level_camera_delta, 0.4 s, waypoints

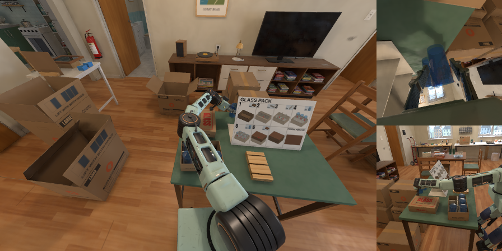R 347 603 756, 78 59 23, -28 0 96, 65. Base. Camera 666, 0 72 70, 100 0 0

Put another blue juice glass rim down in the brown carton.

R499500500500500500475
